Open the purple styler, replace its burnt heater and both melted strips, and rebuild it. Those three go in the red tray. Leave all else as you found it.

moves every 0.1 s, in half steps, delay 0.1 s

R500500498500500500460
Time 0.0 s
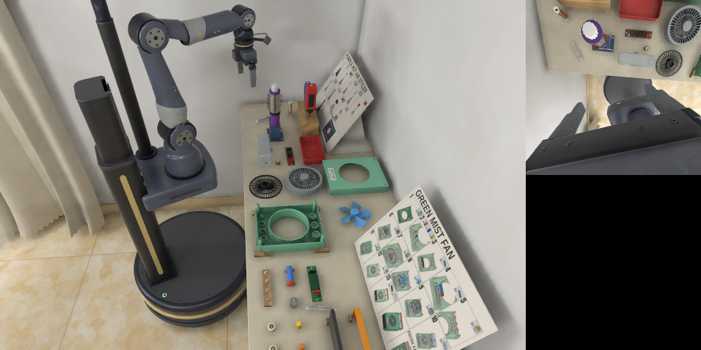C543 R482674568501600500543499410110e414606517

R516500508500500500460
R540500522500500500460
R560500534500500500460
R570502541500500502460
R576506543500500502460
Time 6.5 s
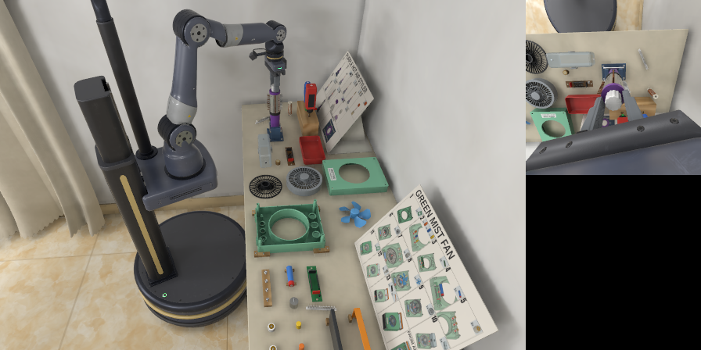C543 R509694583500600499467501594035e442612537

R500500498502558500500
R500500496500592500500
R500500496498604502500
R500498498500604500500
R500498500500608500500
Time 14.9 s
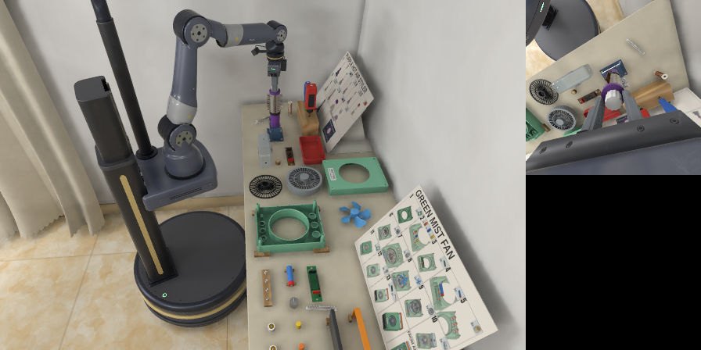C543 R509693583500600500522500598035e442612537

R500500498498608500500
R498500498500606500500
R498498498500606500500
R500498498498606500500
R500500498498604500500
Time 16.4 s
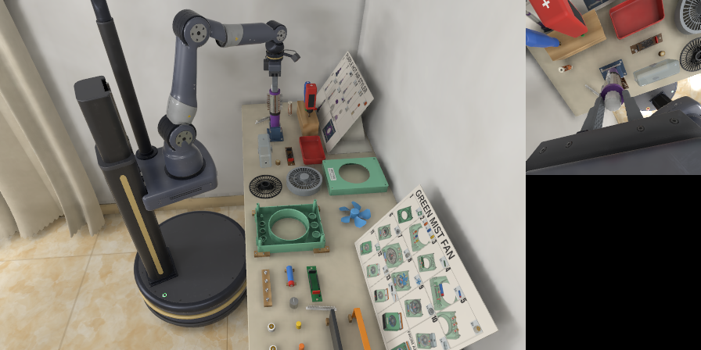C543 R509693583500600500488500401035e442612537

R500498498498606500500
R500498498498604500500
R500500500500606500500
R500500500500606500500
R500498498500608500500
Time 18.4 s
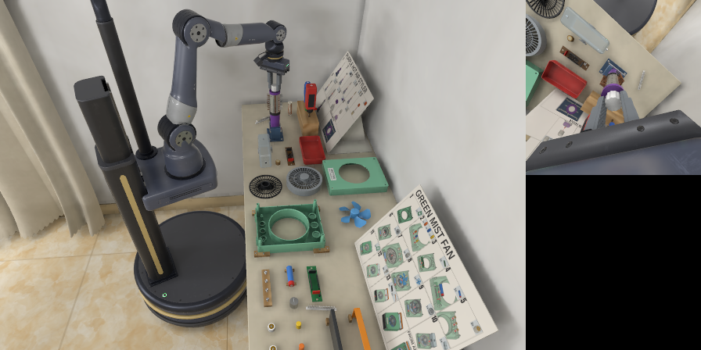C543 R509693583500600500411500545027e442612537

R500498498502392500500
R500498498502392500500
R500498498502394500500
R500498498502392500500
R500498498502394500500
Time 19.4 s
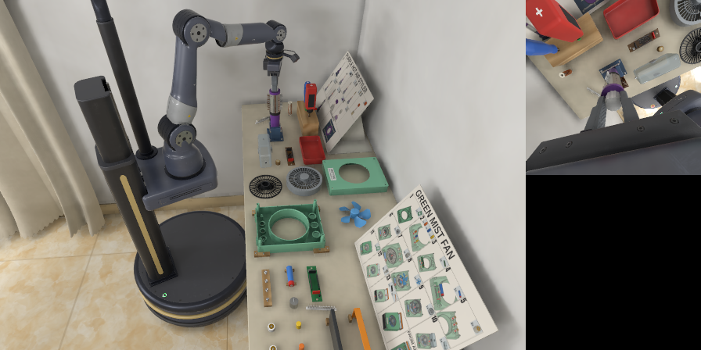C543 R509693584500600500498500400027e442611537

R498498496502394502500
R498498496502396500500
R500498496502392500500
R500498496502394502500
R500498494502392502500
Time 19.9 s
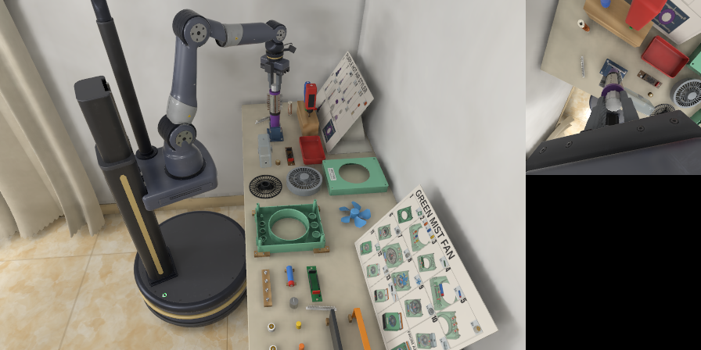C543 R509693584500600500584500445027e442612537

R500498494502392500500
R500498494502396500500
R500498494500396500500
R500498494500396500500
R500498494500394500500
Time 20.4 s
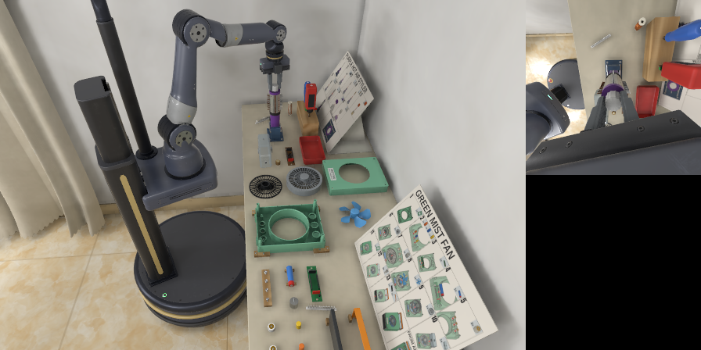C543 R509693584500600500591500542027e442611537

R502498494502396500500
R502498496502394500500
R502498496502392498500
R502498496502392498500
R502498496502404498500
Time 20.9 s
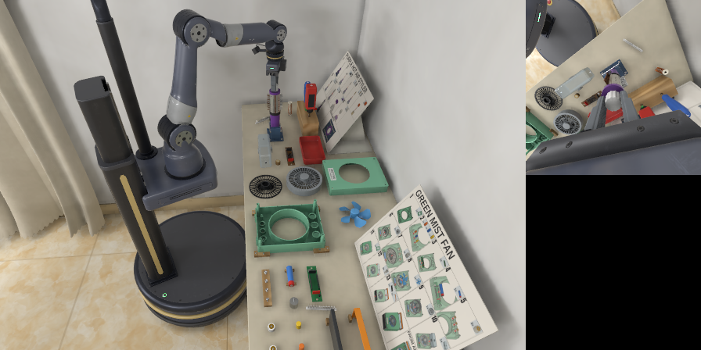C543 R508693584499600500511500599027e442612537

R502498496502442498500
hold
R502498496502498500500
hold
hold
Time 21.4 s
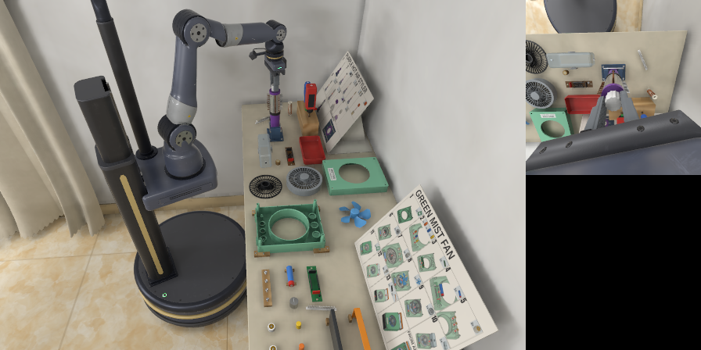C543 R508693584500600499466500594027e442612537

R500498498500500500500
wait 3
R500498498500500500510
R500498498500500500508
hold
hold
R500500498500506500500
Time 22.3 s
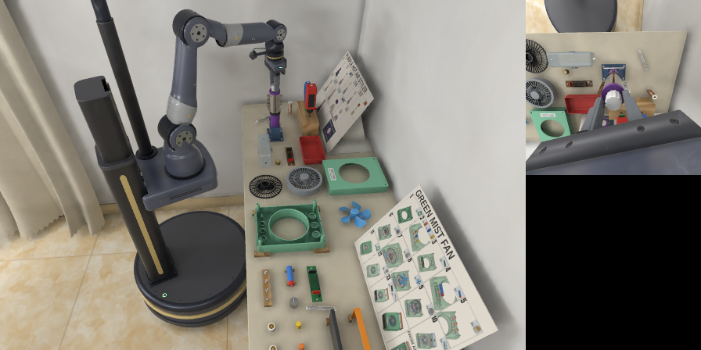C543 R509693583500600499466501594035e442612537

R500500498500542500500
R500500498500584500500
R500498498500602500500
R500498498500604500500
R500498498500606500500
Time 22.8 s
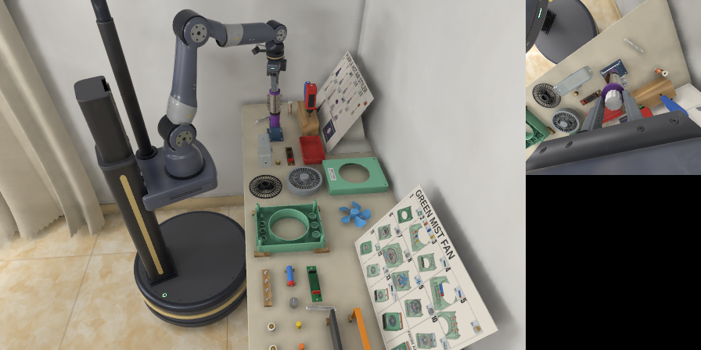C543 R509693583500600500527500596035e442612537

R500500498498608500500
R500500498498606500500
R500498498498608500500
R498498498500606500500
R498500498500606500500
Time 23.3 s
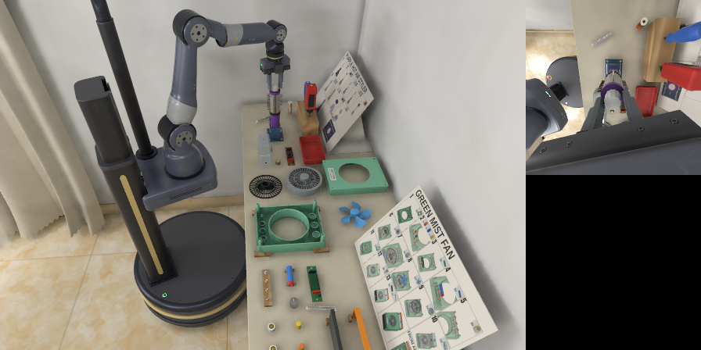C543 R509693583500600500596500527035e442612537

R500500498500606500500
R500498498500606500500
R500498498498606502500
R500498498498604502500
R500500500500608500500
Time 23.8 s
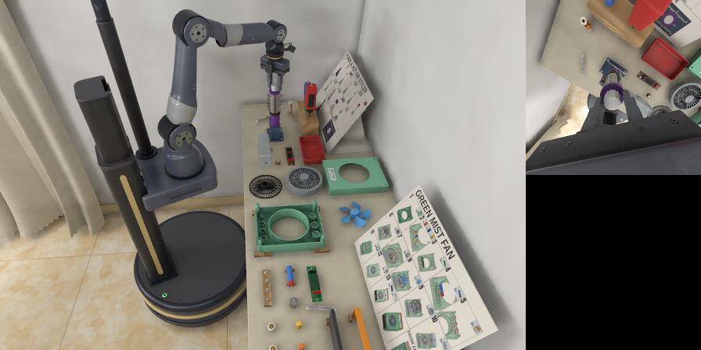C543 R509693583500600500574500433035e442611537

R498500500500606500500
R498498498500604500500
R500498498498604500500
R500500498498604500500
R500500498500606500500
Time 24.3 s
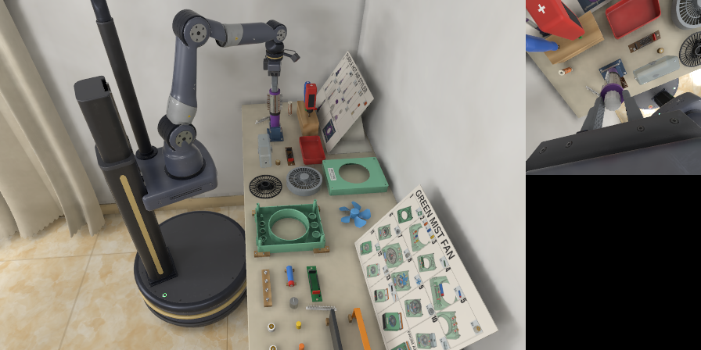C543 R509693583500600500482500402035e442611537

R498498498500606500500
R498498498500608500500
R500500500500606500500
R500500498498604500500
R500498498498604500500
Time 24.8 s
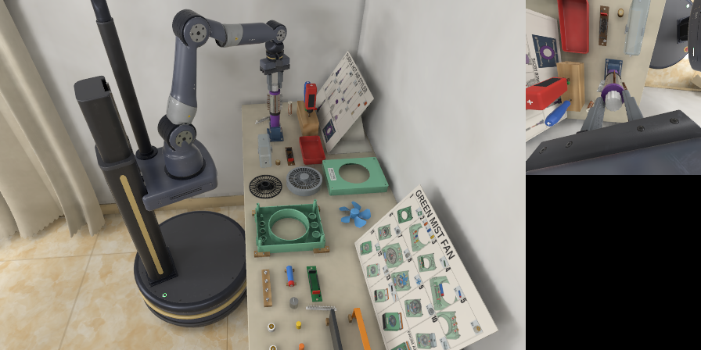C543 R509693583500600500407500464035e442611537

R500498498500606500500
R500498498500608500500
R498500498500600500500
R498500500500564500500
hold
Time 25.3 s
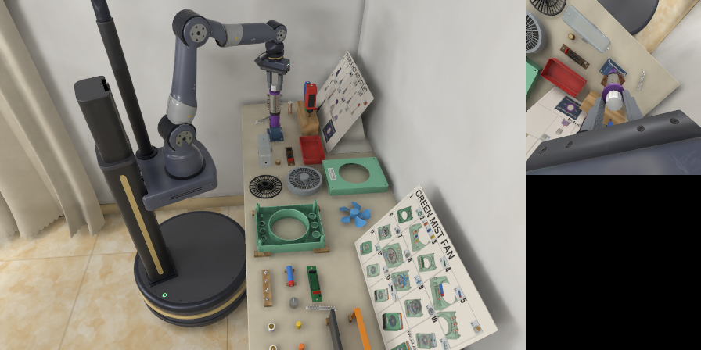C543 R509693583500600500417500555035e442611537

R500498498
R500498498500500500500
hold
R500500498500500500483
hold
hold
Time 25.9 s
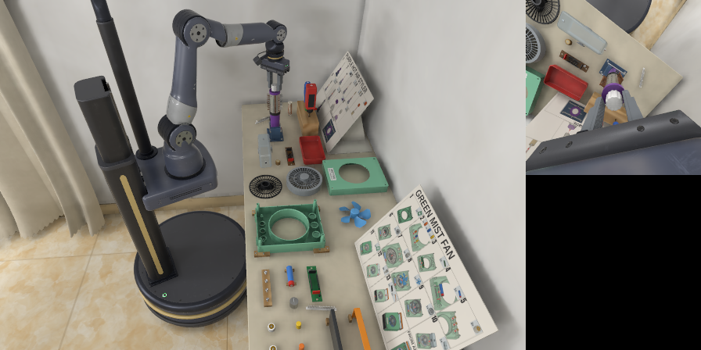C543 R509693583500600500419500559030e442611537

hold
R502498498500494500500
R502498498500460500500
R502498498500418498500
R502498498502396498500
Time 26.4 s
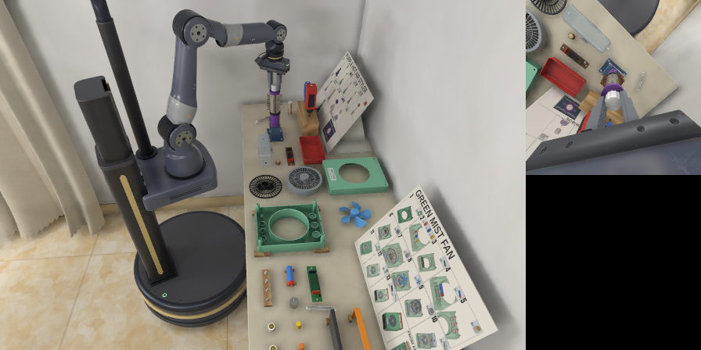C543 R509693583500600500409500541027e442612537

R500498498502392500500
R500498498502396500500
R500498498502394500500
R500498498502394500500
R500498498502396500500
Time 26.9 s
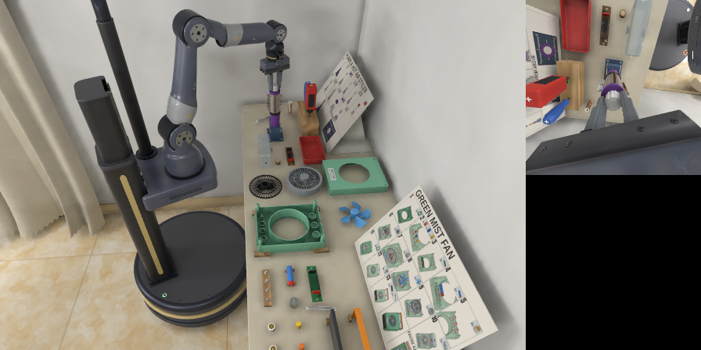C543 R509693583500600500417500444027e442612537

R500498498502394500500
R500498496502394500500
R500498496502394500500
R500498496502394500500
R500498496504394500500
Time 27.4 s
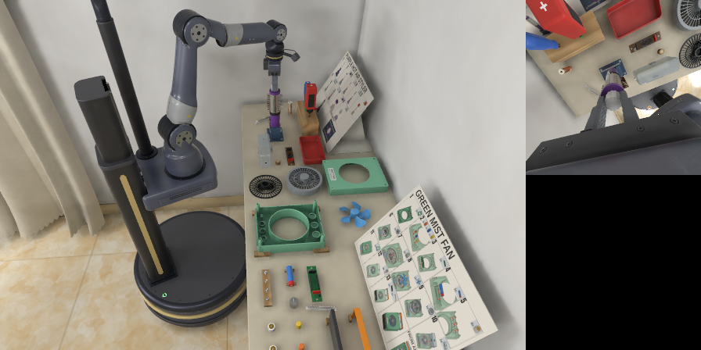C543 R509693584500600499504499400027e442612537

R500498496504392500500
R500498496502394500500
R500498496502392500500
R500498496502394500500
R500498496502392500500
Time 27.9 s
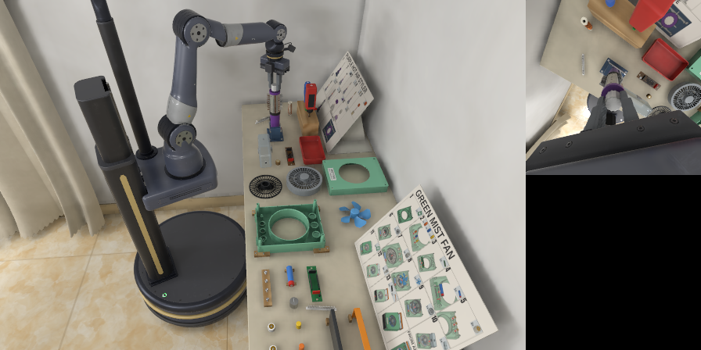C543 R509693584500600500587500450027e442612537

R500498496502392500500
R500498496502392500500
R500498496502394500500
R500498494502394500500
R500498494502394500500
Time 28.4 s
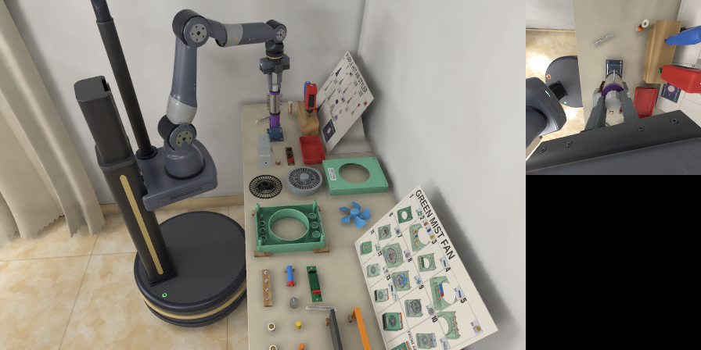C543 R509693584500600500588500548027e442611537

R502498496500396500500
R502498496500394500500
R502498496502396500500
R502498496502394498500
R502498496502398498500
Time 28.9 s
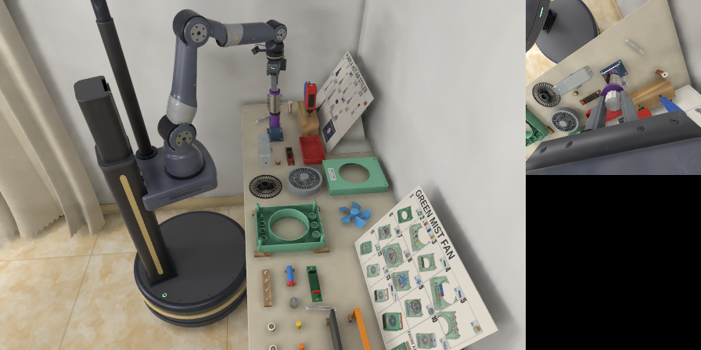C543 R508693584499600499507501600027e442612537

R502498496502434500500
R502498496502478500500
R502498496502496500500
hold
R500498498500500500500
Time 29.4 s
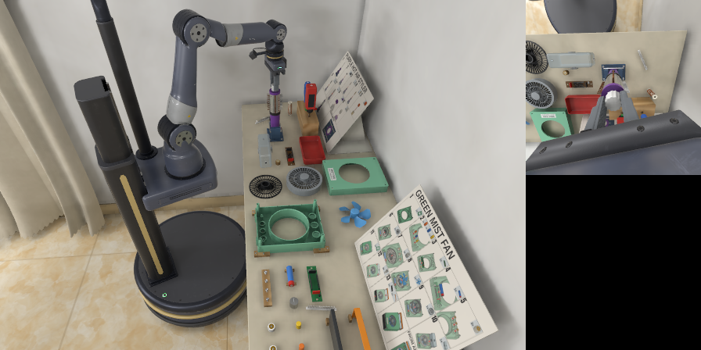C543 R508693584500600499466501594027e442612537

hold
hold
hold
R500498498500500500500
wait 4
R500498498500500500510
R500498498500500500508
hold
hold
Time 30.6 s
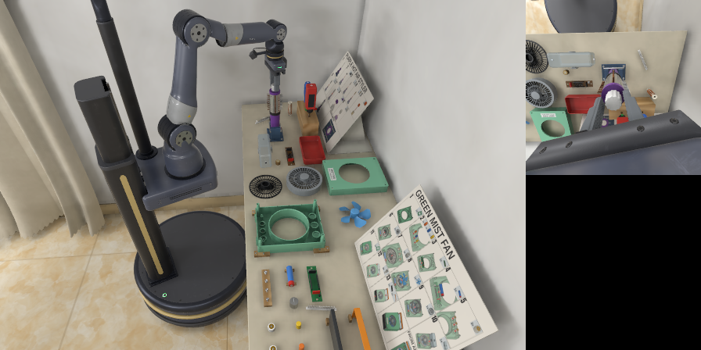C543 R509693584500600499466501594035e442612537

R498500498502526500500
R500500498500570500500
R502498496500598500500
R500498498500606500500
R498498498498606500500
